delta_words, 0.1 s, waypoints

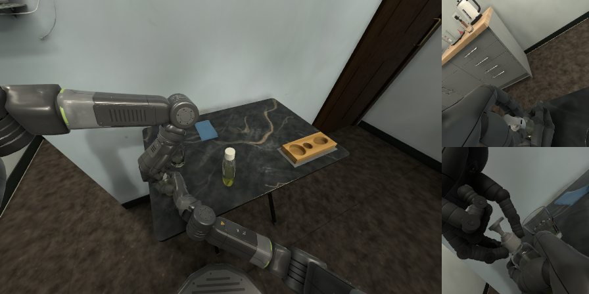R -229 451 268, -98 12 16, 15 -11 98, 0, tips 15 45 121, 21 51 126, 4 48 123, -13 47 121, -27 51 108. L -184 394 258, 0 100 0, 78 0 62, 16, tips 15 -28 124, 24 -58 125, 7 -61 125, -10 -43 56, -22 -42 51. Base. Head -3 37. Camera 511, 1 72 69, 100 -1 0

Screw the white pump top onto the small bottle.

R right 0 tipaway 0t507525487i498480490m500497498r500500500 L right 0 ccw 10 open 1t500501500i500499500m500499500r500501500l500500500 B500500500
